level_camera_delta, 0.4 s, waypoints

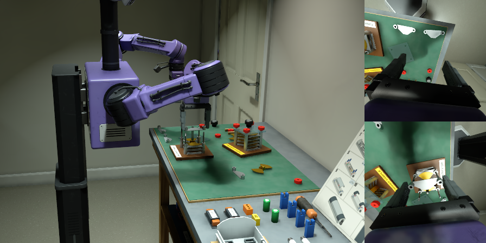R 58 533 1636, 0 100 0, -98 0 -21, 85. L -21 497 1930, 0 100 0, -18 0 98, 94. Base. Camera 673, 0 30 95, 100 -2 0

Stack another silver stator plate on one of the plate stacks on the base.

R500524499500500500488 L500500500 B500500500
